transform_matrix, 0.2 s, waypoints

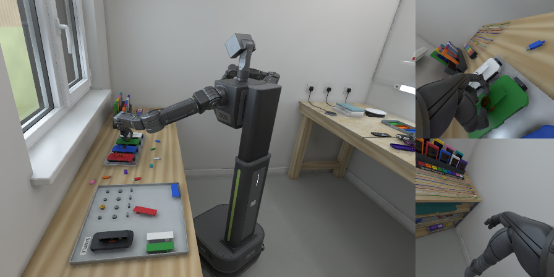R 481 -266 1083, 0 -1 -100, 100 0 0, 81, tips 13 -11 103, 20 90 104, 5 89 105, -8 34 55, -18 33 50. L 518 464 843, 1 0 -100, -84 55 0, 8, tips 4 -25 91, 26 -53 93, 6 -38 60, -8 -34 55, -18 -33 49. Base. Camera -818 1040 1525, 66 -62 -42, -66 -75 8
right matrix: -0.004 1.000 -0.001 0.481 1.000 0.004 -0.007 -0.266 -0.007 -0.001 -1.000 1.083; gripper: 0.081; thumb: 0.013 -0.011 0.103; index: 0.020 0.090 0.104; middle: 0.005 0.089 0.105; ring: -0.008 0.034 0.055; little: -0.018 0.033 0.050
left matrix: -0.547 -0.837 0.005 0.518 -0.837 0.547 0.002 0.464 -0.005 -0.003 -1.000 0.843; gripper: 0.008; thumb: 0.004 -0.025 0.091; index: 0.026 -0.053 0.093; middle: 0.006 -0.038 0.060; ring: -0.008 -0.034 0.055; little: -0.018 -0.033 0.049
base: 0.000 0.000 0.000

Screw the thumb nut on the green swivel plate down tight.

right matrix: -0.004 1.000 -0.001 0.481 1.000 0.004 -0.006 -0.266 -0.006 -0.001 -1.000 1.083; gripper: 0.080
left matrix: -0.547 -0.837 0.005 0.518 -0.837 0.547 0.002 0.464 -0.004 -0.003 -1.000 0.844; gripper: 0.012; thumb: 0.011 -0.022 0.091; index: 0.020 -0.057 0.093
